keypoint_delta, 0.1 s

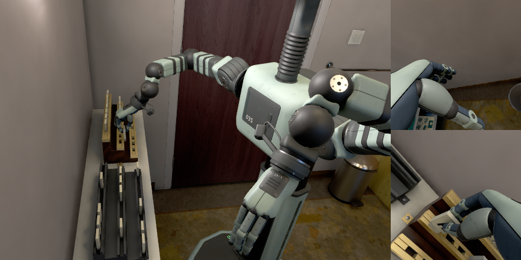R -221 709 1035, -2 100 -2, -98 -3 -22, 3, tips 12 31 105, 19 47 105, 6 47 106, -8 36 48. L 142 428 358, 0 100 0, 67 0 74, 81, tips 13 10 103, 18 -89 104, 3 -89 105, -11 -90 102. Base. Camera 862, 5 55 83, 100 -10 0

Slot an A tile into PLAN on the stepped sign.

R484500545494501502503501504t501512496i499494498m499494498r500500500 L500500499
